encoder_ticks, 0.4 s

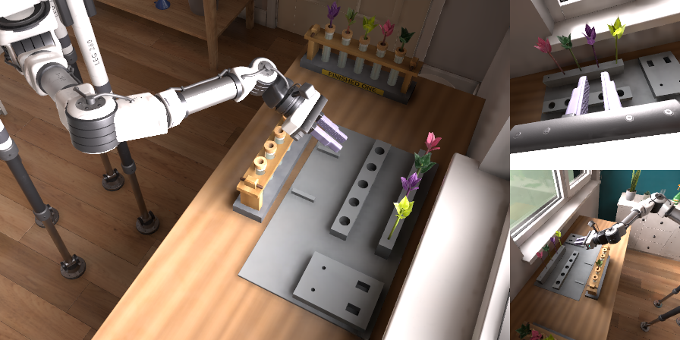R joints 7 102 -98 99 36 -64 87, 807 430 1014, 81 37 -46, 42 -91 1, 20. Torso joints 624. Base. Camera 1271 -163 1880, -47 37 -80, 60 80 1
2128,3207,930,3176,2463,1321,3042,20,624,0,0,2048

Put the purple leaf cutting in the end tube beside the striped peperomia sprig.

2022,3148,889,2922,2491,1445,2952,20,623,0,0,2048
